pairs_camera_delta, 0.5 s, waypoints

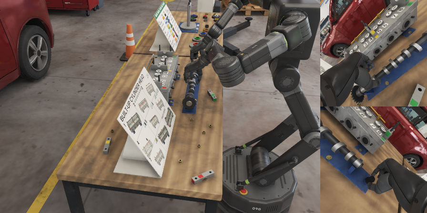R 230 -280 1892, 1 84 54, -100 2 -1, 12, tips 15 27 124, 15 64 126, 6 43 75, -10 40 66, -21 39 60. L 168 -132 1564, 1 84 55, 95 16 -27, 27, tips 15 -17 124, 15 -76 125, 6 -44 74, -10 -40 66, -21 -39 59. Base. Camera 860, -1 -84 -55

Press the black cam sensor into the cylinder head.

R: position x=+0 y=+0 z=+0 grip=-12 thumb thumb_x=+0 thumb_y=+10 thumb_z=-2 index index_x=+1 index_y=-11 index_z=-2 middle middle_x=+0 middle_y=+0 middle_z=-3 ring ring_x=+0 ring_y=+0 ring_z=-2 little little_x=+0 little_y=+0 little_z=-2 | L: position x=+0 y=+0 z=+0 thumb thumb_x=+0 thumb_y=+0 thumb_z=+0 index index_x=+0 index_y=+0 index_z=+0 middle middle_x=+0 middle_y=+0 middle_z=-1 ring ring_x=+0 ring_y=+0 ring_z=+0 little little_x=+0 little_y=+0 little_z=-1 | base forward=+0 left=+0 turn_left=+0.0
